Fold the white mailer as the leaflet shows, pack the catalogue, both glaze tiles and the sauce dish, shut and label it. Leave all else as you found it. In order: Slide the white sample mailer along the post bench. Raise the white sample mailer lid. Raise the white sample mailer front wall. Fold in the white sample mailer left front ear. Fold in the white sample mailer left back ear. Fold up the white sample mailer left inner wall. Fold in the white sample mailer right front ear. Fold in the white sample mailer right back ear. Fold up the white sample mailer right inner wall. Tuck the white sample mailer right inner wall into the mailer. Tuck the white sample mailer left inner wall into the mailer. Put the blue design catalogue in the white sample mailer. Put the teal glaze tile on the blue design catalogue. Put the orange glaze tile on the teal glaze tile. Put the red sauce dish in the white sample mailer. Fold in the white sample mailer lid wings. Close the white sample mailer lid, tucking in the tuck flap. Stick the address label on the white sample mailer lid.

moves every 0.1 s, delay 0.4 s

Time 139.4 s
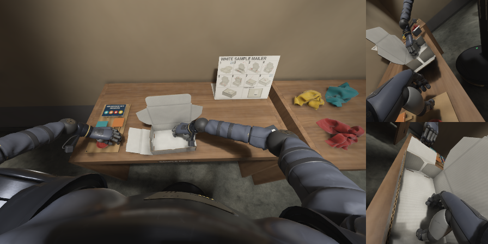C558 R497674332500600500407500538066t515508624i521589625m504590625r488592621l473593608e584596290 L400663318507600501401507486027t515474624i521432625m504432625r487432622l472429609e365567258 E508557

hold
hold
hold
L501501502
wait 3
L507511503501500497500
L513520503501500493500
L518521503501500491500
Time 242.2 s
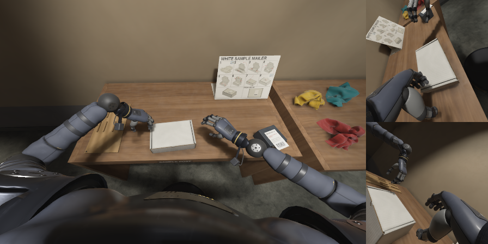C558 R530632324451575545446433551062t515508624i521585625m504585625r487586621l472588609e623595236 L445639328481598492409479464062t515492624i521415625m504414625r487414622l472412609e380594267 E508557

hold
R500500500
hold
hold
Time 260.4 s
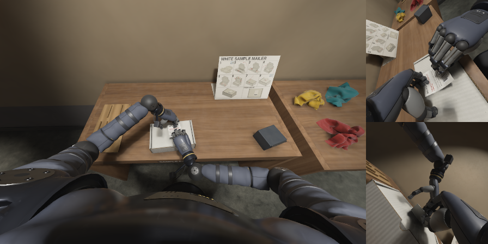C558 R490651323480562576459424551007t518539623i519562625m504559624r489556621l472560610e587616263 L478654340479598495406479472062t515492624i521415626m504414625r487414622l472412609e408609285 E508557

Rt497498501
Rt497500500
Rt498501500
Rt498502500 Li500492499
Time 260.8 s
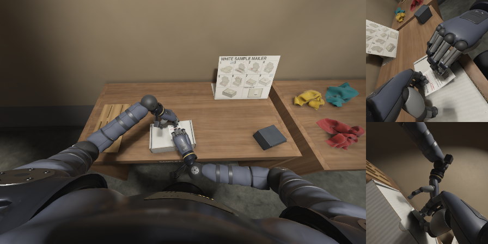C558 R490651324480562576459424551019t515527624i521562625m504561625r488562621l472564610e587616263 L477654340479598495406479472063t515492624i521414625m504414625r487414622l472412609e408609285 E508557

Rt498503500
R501501501t499503500
R501500497 Li500493500m500496502
R501500492t499501500
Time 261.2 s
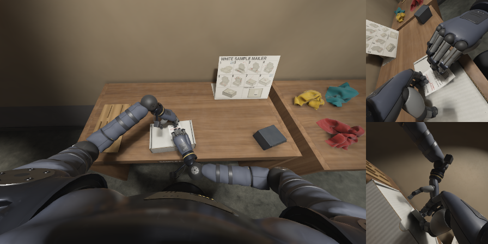C558 R490651324480562576459424551018t514528625i521562625m504561625r488562621l472564610e587616263 L477654340479598495406479472063t515492624i521414625m504414625r487414622l472412609e408609285 E508557

R501500490t500501500
R502500488t501501500
R503498480t502501500
R506495473499500501500
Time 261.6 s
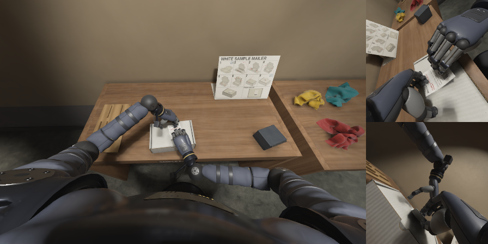C558 R490651322480562576459424551015t514531625i521562625m504561625r488562621l472564610e587616262 L477654340479598495406479472062t515492624i521414625m504415625r487414622l472412609e408609285 E508557

R518492476496498503500t501500500e524492489
R532490486493495505500e540479494
R546489498489493507500e554465495 Li500494500
R554488507486492507500e559453494
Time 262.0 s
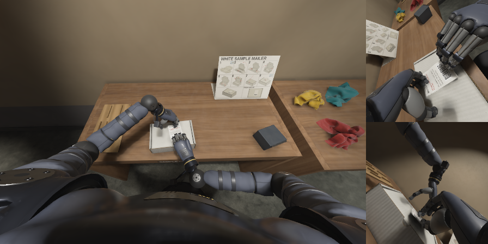C558 R491650314480562576459424551014t515532625i521562625m504561625r488562621l472564610e589617259 L478654340479598495406479472062t515492624i521414625m504415625r487414622l472412609e407609285 E508557

R556488516486490503500e556445496
R553490523486489498500e547442499 Lm499495501
R551492530486489493500
R549493534487488491500 L498508499
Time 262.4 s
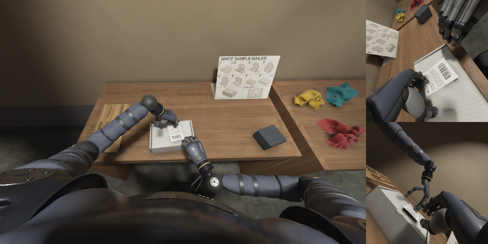C558 R506645309470569566461428557014t515532625i521562625m504561625r488562621l472564610e604609255 L478654340479598495406479472062t515492624i521414625m504415625r487414622l472412609e407609285 E508557

R549493535487487490500 L499502495
R546493532488488490500 L501495490i500494500
R529495520492493494500 L503495483
R510498507 L502499478i500504500m501501500
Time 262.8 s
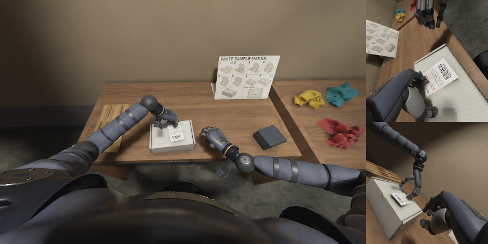C558 R529642318465582545448443564014t515532625i521562625m504561625r488562621l472564610e625585254 L477654340479598495406479472062t515492624i521414625m504415625r487414622l472412609e407609285 E508557

L501507481i500506500m501504499
L501511490
R499500500 L500509497i500503500
L499508498
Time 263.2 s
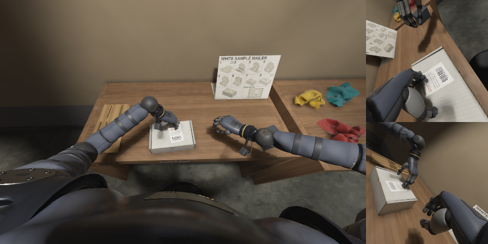C558 R544640327469591528434458563014t515532625i521562625m504561625r488562621l472564610e630567257 L478653334477597493407476472067t515492624i521408625m503410626r487414622l472412609e406609282 E508557

Le503504497
hold
Li501500500
L498506497i502500501
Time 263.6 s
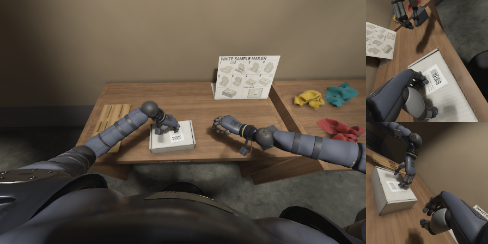C558 R544640327469591528434458563014t515532625i521562625m504561625r488562621l472564610e630566258 L479654331478597494407478472062t515492624i520415625m504415625r487414622l472412609e405611280 E508557

L499500494
L499494488m500498501
L501494481i501499500m500499500
L503498477i499500500
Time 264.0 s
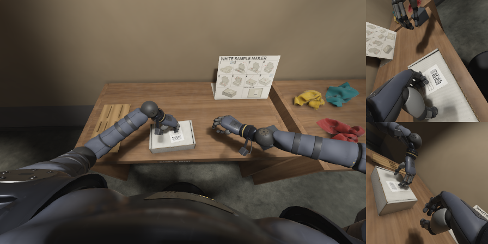C558 R544640327469591528434458563014t515532625i521562625m504561625r488562621l472564610e630566258 L479654331479598494407478471062t515492624i520415625m504415625r487414622l472412609e406611279 E508557

L502506482m500501500
L501512490
L500509497
Li500498500m500499500
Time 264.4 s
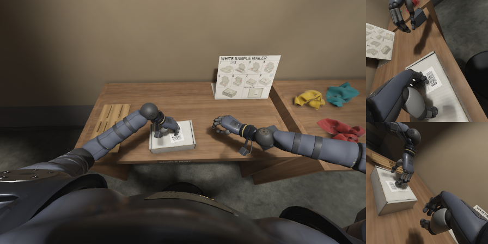C558 R544640327469591528434458563014t515532625i521562625m504561625r488562621l472564610e630566258 L479653324477597493407476472063t515492624i522415626m504414625r487414622l472412609e404611278 E508557

Lm500498500
L498506499
Li501496499
Lm500497500
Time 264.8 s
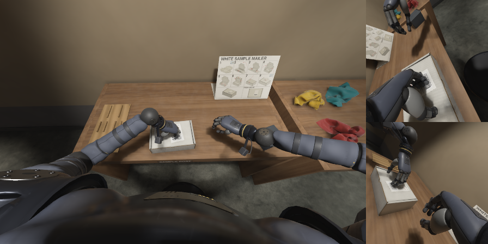C558 R544640327469591528434458563014t515532625i521562625m504561625r488562621l472564610e630566258 L480654321478597494407477472060t515492624i520417626m504416625r487414622l472412609e403612275 E508557

Li501496500
Li501496500
Li501495501m500497501
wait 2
L499506499m500497501
Li501495500
R501501501 Li501494500
hold
Lm500496501
R500500501
Li501493500
Rt500492500i500508500m500509500r500508500l500508500 L497495499t500508500i502484499m500487501r500492500l500493498
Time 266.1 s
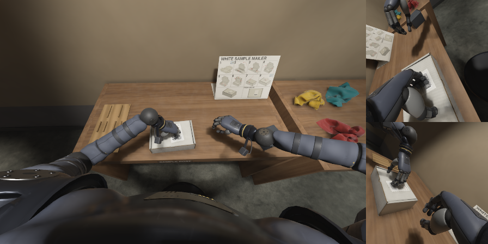C558 R544640328469591528434458563014t515532625i521562625m504561625r488562621l472564610e630566258 L480654321479597494407478472061t515492624i521416625m504415625r487414622l472412609e403612275 E508557

Rt500484500i500516500m500514500r500517500l499515500 L493475499499499501500t500516500i502474497m501476500r500486499l500487495
Rt500477500i500523500m500519500r500523500l498522500 L481464499501496499500t500519499i501479496m501477499r500484500l500487494
Rt500474500i500525500m500521501r500520501l499523497 L462471497502493496500i499493499m500490499l500491495
Rt500475500i500526500m500524501r500521500l500521494 L447483495502490494500i498502501m499500500r500494500
Rt500481499i500519499m500524500r500519500l502514494 L441488495503489493500m499504500r500497500
R499500500t500488498m500517499l501510495 L442490495503489493500e450455456
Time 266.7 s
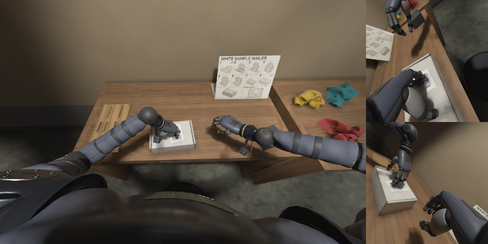C558 R544640327469591528434458563029t515525625i521570625m504569625r488570622l472572610e630566258 L478650321478597493407477471084t515500625i522399625m504402626r487406622l472405607e402611275 E508557

Ri500503499r500508499 L446491496503490494500i500501501m500501500e457449459
Rr500504499 L451492496503491495500e461437469
L460493497503492495500e472444476
Rt500499500 L467494498502493496500e488474472
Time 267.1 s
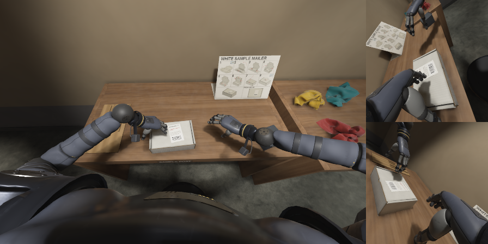C558 R544639328469591528434458563092t515494625i521603625m504598627r488598622l471599605e631566258 L459641319487599495410486458096t515512623i521393624m504393625r487394622l473399604e383599264 E508557

L468495497501494496500e500501464
L474496497501495498500
hold
hold
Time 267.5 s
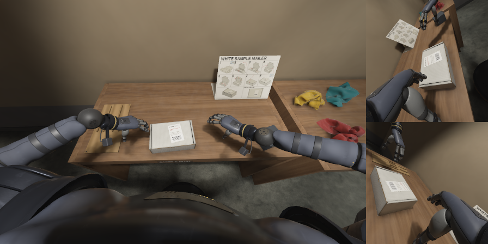C558 R544640328469591528434458563096t515488623i521605624m504607625r487606621l472604602e630566258 L438637318496600499416496446096t515512623i521396625m504394625r487394622l473399604e367575249 E508557

L500501501
hold
hold
hold
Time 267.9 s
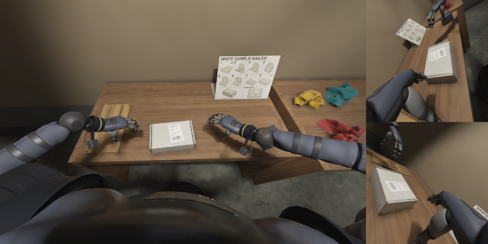C558 R544640328469591528434458563096t515488623i521605624m504607625r487606621l472604602e631566258 L429635317500600500420500440096t515512623i521396625m504394625r487394622l473399604e367576238 E508557

hold
R500500499 L501500500
hold
hold
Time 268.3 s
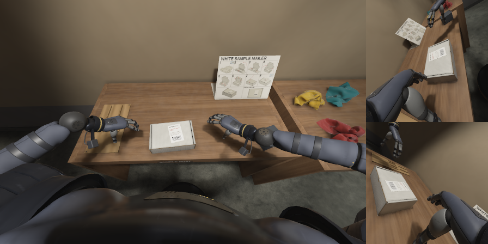C558 R544640327469591528434458563096t515488623i521605624m504607625r487606621l472604602e630566258 L429636317500600500420500440096t515512623i521396625m504394625r487394622l473399604e367576238 E508557

hold
hold
hold
hold
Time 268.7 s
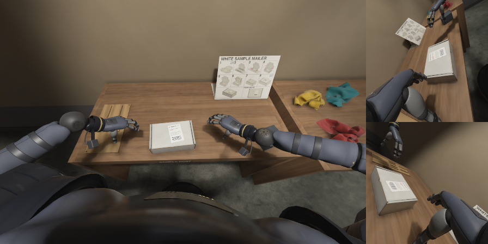C558 R544640327469591528434458563096t515488623i521605624m504607625r487606621l472604602e630566258 L429636317500600500420500440096t515512623i521396625m504394625r487394622l473399604e367576238 E508557

hold
hold
hold
hold
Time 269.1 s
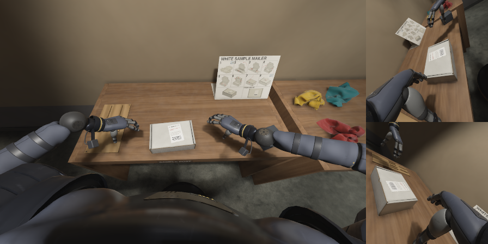C558 R544640327469591528434458563096t515488623i521605624m504607625r487606621l472604602e630566258 L429636317500600500420500440096t515512623i521396625m504394625r487394622l473399604e367576238 E508557

hold
hold
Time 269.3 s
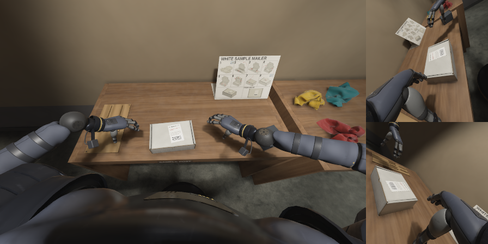C558 R544640327469591528434458563096t515488623i521605624m504607625r487606621l472604602e630566258 L429636317500600500420500440096t515512623i521396625m504394625r487394622l473399604e367576238 E508557

hold
hold
hold
hold
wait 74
done
